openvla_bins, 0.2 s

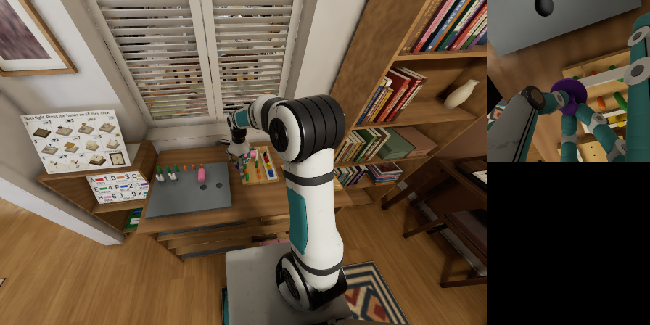R -21 -2 837, 1 67 74, 90 -33 29, 13, tips 0 -13 147, 98 -32 141, 8 12 147, -8 12 146, -89 -29 145. Base. Head -8 48. Camera 814, 0 -67 -74

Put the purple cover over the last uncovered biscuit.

164 125 138 129 126 124 0 128 128 128 128 128 128 128 128 128 128 128 128 128 128 128 128 128 128 128 128
